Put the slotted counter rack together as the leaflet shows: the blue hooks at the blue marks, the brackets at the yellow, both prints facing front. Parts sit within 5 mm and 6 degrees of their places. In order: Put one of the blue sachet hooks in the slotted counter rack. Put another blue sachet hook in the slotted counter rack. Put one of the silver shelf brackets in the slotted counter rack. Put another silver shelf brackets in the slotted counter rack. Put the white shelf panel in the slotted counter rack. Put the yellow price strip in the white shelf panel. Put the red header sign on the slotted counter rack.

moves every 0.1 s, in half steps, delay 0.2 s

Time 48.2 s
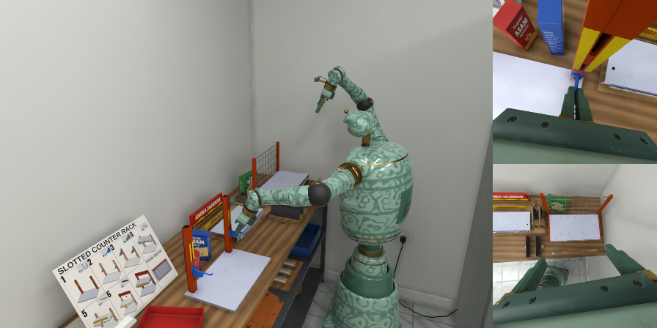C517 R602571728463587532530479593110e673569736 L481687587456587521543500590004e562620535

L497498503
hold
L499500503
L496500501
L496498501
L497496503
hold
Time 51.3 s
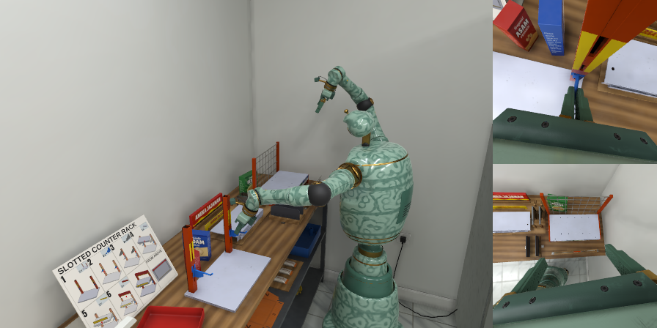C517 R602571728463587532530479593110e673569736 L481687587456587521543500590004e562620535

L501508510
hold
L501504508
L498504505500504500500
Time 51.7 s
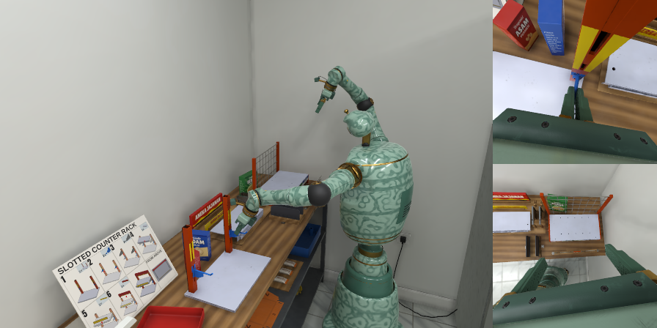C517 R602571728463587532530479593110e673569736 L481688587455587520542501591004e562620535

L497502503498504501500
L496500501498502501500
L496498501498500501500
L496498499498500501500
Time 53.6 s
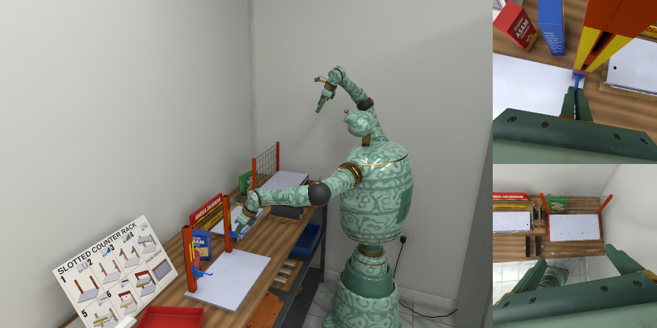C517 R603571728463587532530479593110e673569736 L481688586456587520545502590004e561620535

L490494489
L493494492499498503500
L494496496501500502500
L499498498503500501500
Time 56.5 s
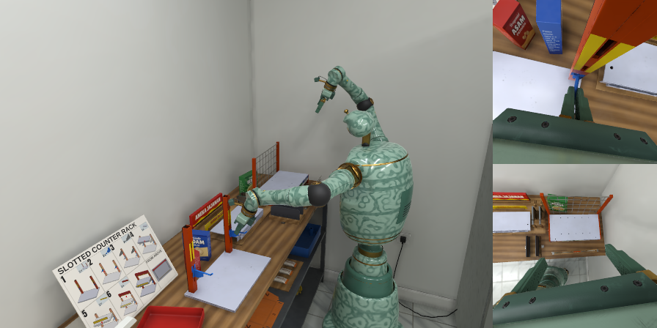C517 R602571728463587532530479593110e673569736 L481687587459588524544496590004e561620535

L502498512503502501500
L501498508501502502500
L501498504496504501500
L502498499496504501500
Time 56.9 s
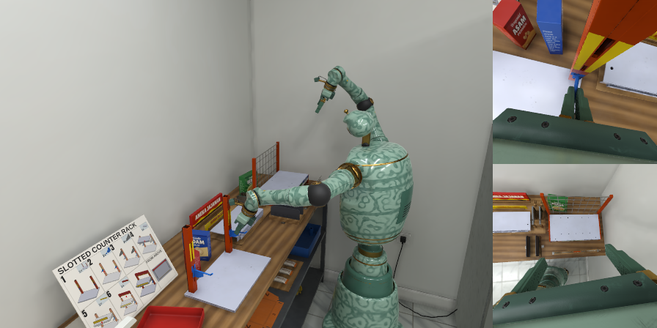C517 R602571728463587532530479593110e673569736 L481687587458588523543497590004e562620535

L501500497497502503500
L497500499497502503500
L497500499
L497498499498500501500
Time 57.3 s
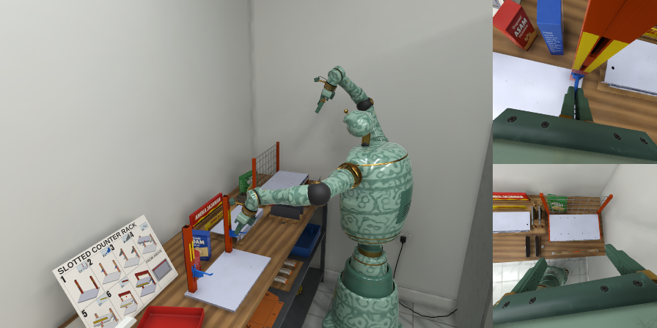C517 R602571728463587532530479593110e673569736 L481687587457588521544500590004e562620535

L496498499
hold
hold
L498500501
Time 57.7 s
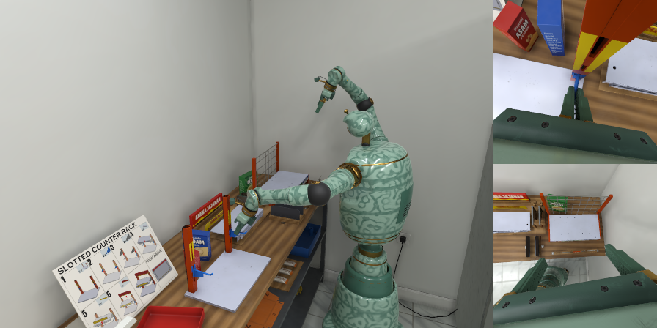C517 R603571728463587532530479593110e673569736 L481687586457588520545502589004e561620535

hold
L499502503
hold
L498504505
L499504504
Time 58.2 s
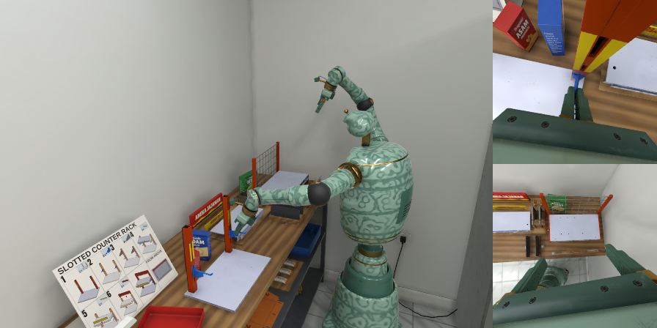C517 R603571728463587532530479593110e673569736 L481687586456588519544502590004e561620535

L499504503
L497504503
L497504503
L496504501
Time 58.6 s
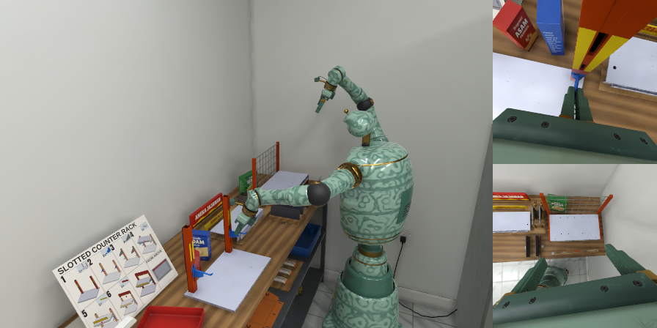C517 R602571728463587532530479593110e673569736 L481688587456588519544502590004e561620535

L496506501502500499500
hold
L496502499
L496502499
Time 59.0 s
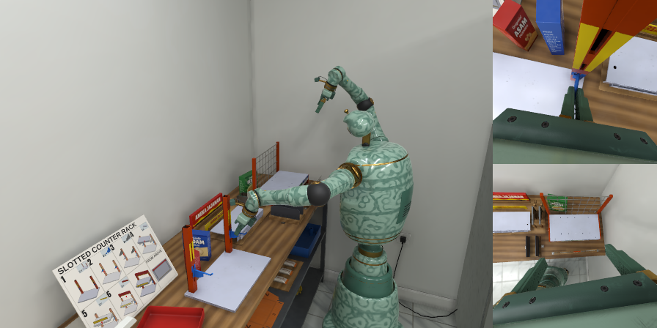C517 R603571728463587532530479593110e673569736 L481688587456588520544502590004e561620535

L495502498
L494502496
L494502496
L494500496
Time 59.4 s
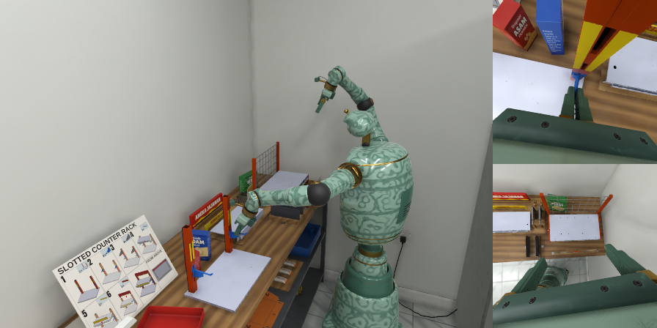C517 R603571728463587532530479593110e673569736 L481689587457588520544501590004e561620535

L492500494
L492498494
L493498492
L490498489
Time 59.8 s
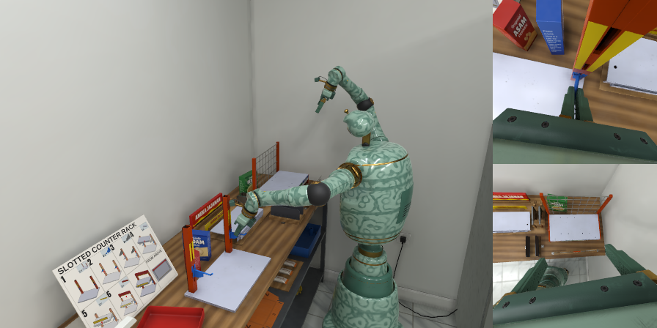C517 R603571728463587532530479593110e673569736 L481689586457588521545501589004e561620535

hold
L493498492501496502500
L494498496504496501500
L496498499506496498500
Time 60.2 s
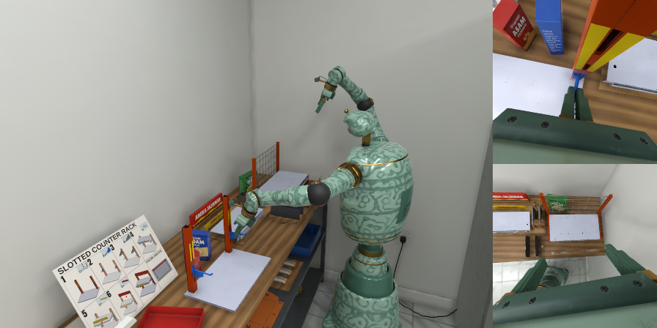C517 R603571729463587532530479593110e673569736 L481689586458588522546500589004e561620535

L496498501506496498500
L499500503506498498500
L499500503
L499500504504500499500
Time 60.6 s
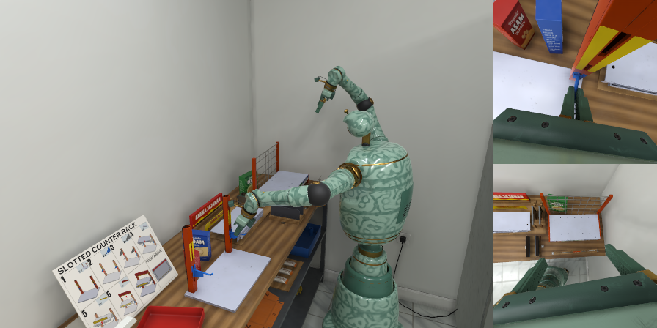C517 R602571728463587532530479593110e673569736 L481689586459588524545496589004e561620535

hold
hold
hold
L497498503
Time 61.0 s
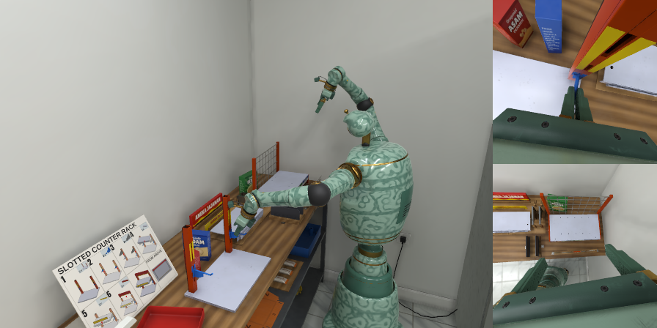C517 R602571728463587532530479593110e673569736 L481689586460588526544493589004e561620535

L496496501
hold
L496494501
L496492501
L496492499
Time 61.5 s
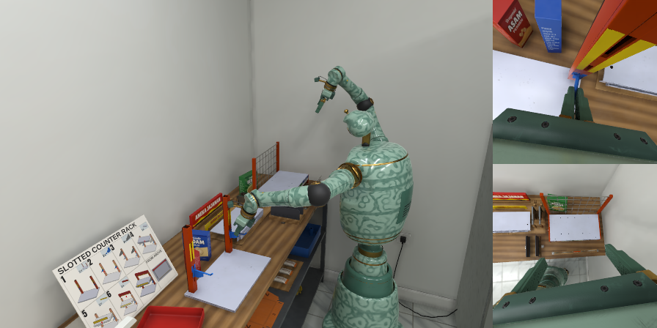C517 R602571728463587532530479593110e673569736 L481689586461588526544493589004e561620535

hold
L496496501
hold
L496494501
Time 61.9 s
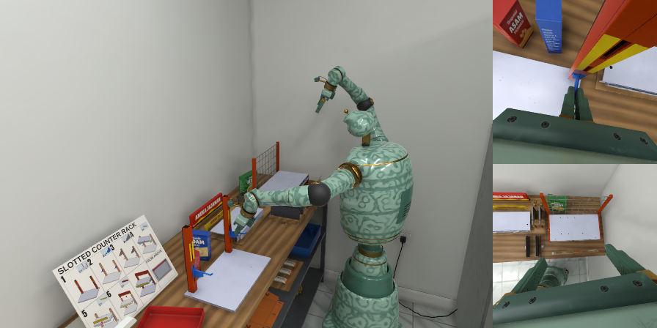C517 R603571728463587532530479593110e673569736 L481688586461588527545493589004e561620535

hold
L497494503
L498494505
L498496505
L499498504
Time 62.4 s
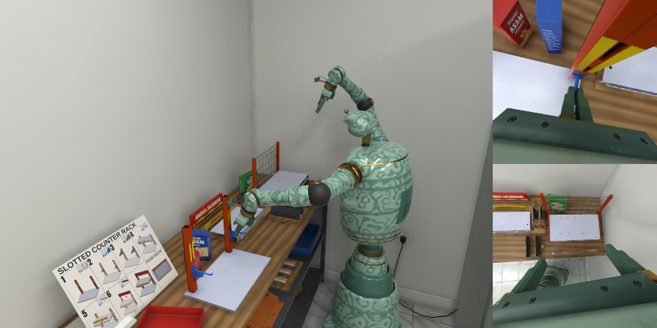C517 R603571728463587532530479593110e673569736 L481687586461588526544493589004e561620535

L500498506
L501498508
L499500509
L501500508
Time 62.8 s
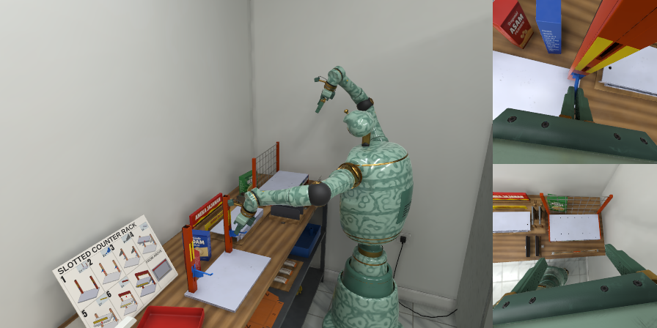C517 R602571728463587532530479593110e673569736 L481687587460588526544493589004e562620535

L501500510
L503502514
hold
L503502514502502499500
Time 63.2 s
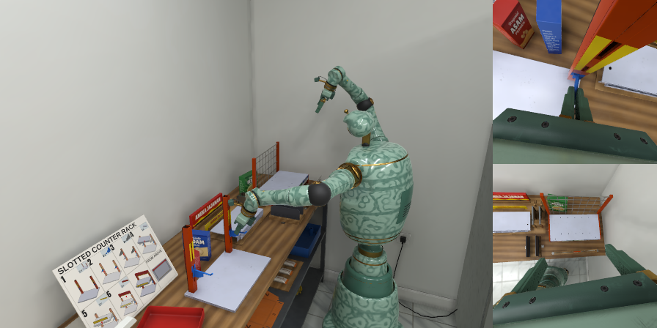C517 R602571728463587532530479593110e673569736 L481687587460588526544494590004e562620535

L502502512500502500500
L499502509498504501500
L498500505496504501500
L497500503495504504500
